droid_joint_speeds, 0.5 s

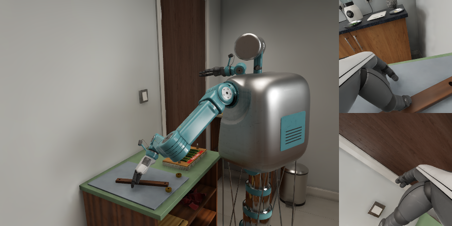R joints 50 0 -17 135 21 -95 111, 462 -30 507, 37 93 -3, 90 -37 -23, 96, tips 15 -12 123, 21 106 124, 4 106 125. L joints -19 58 -3 112 17 -104 164, 262 565 34, 32 30 -90, 71 -70 2, 26, tips 19 -19 124, 15 -75 126, 6 -44 74. Torso joints 417. Base. Camera -719 957 615, 83 -51 -23, -53 -85 -4

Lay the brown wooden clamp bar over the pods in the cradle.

[0.00, 0.00, 0.01, 0.01, 0.01, -0.01, 0.00, 0.00, 0.000, 0.000, 0.000, 0.000, 0.000, 0.000, 0.000, 0.000, 0.000, -0.03, 0.00, 0.06, 0.06, 0.00, -0.06, -0.02, 0.72, -0.013, -0.001, -0.001, 0.000, 0.000, 0.000, 0.000, 0.000, 0.000, 0.000, 0.000, 0.000, 0.000]
